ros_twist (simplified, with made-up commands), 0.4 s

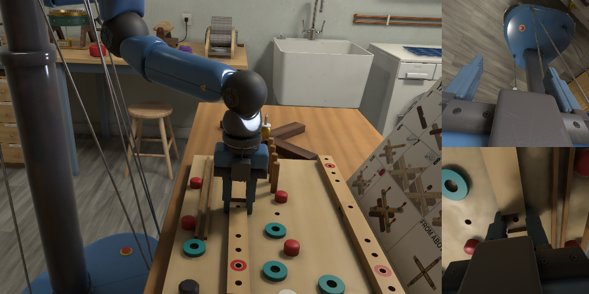R 227 -501 39, 0 0 -100, -90 43 0, 32. L 165 205 176, 0 0 -100, 0 -100 0, 94. Base. Camera -48 -1035 438, 36 83 -42, 92 -39 3

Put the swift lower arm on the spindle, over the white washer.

right_twist: {linear: {x: 0.055, y: 0.080, z: 0.085}, angular: {x: 0.00, y: 0.00, z: 0.21}}
right_gripper: {position: 0.000}
left_twist: {linear: {x: 0.000, y: 0.000, z: 0.000}, angular: {x: 0.00, y: 0.00, z: 0.00}}
left_gripper: {position: 0.094}
cmd_vel: {linear: {x: 0.000, y: 0.000}, angular: {z: 0.000}}
